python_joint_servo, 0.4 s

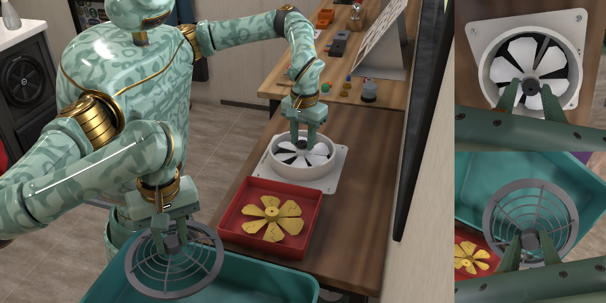R joints 124 83 -87 118 -131 139 -151, 401 -411 153, 1 0 -100, -72 -70 0, 31. L joints 115 24 -98 96 133 -104 -5, 515 76 69, 0 0 -100, -95 33 0, 38. Torso joints 221. Base. Camera 725 -830 714, -35 73 -58, 92 39 -7
right.servo_j([2.157, 1.453, -1.523, 2.052, -2.282, 2.432, -2.641])
right.gripper.move(0.031)
left.servo_j([2.006, 0.412, -1.705, 1.679, 2.314, -1.811, -0.087])
left.gripper.move(0.038)
torso.move(0.221)
base.move(0.000, 0.000, 0.000)

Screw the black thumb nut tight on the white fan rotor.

right.gripper.move(0.000)
left.servo_j([2.146, 0.383, -1.886, 1.679, 2.359, -1.629, 0.705])
